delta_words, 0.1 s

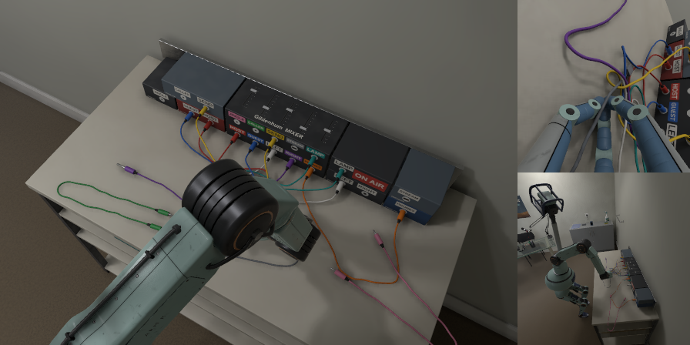R -24 1025 502, -47 67 58, 46 -37 81, 0, tips 0 -6 148, 6 4 148, -5 4 149. Base. Camera 1046, 1 86 52, 100 -2 0

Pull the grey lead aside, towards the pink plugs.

R right 6 up 1 near 8 open 10t500515492i482489488m519488486
